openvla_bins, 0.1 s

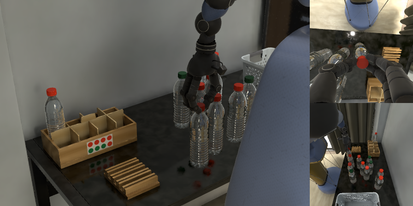R 144 5 1417, -4 90 43, -82 22 -53, 20, tips 0 -21 176, 15 20 177, -15 22 178. Camera 1643, -2 -89 -46

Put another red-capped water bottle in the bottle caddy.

117 121 129 128 128 128 9 128 128 128 128 128 128 128 128 128
